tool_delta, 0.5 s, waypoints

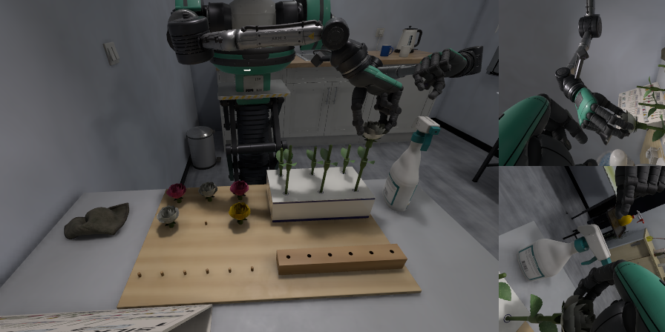R 278 221 494, 7 94 -33, 97 1 24, 47, tips 14 15 124, 24 76 125, 7 77 125, -10 43 56, -22 42 51. L 432 164 577, -45 45 -77, 83 53 -17, 10, tips 15 -29 124, 15 -65 125, 6 -43 74, -10 -40 66, -22 -39 59. Base. Camera 1272, -1 54 84, 100 3 0

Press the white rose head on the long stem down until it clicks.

R493498490500535513508t501498500i500506500m500504500r500498505l501497507 L500500500500500500499t500500500i500500500m500500500r500500500l501500499 B500500500
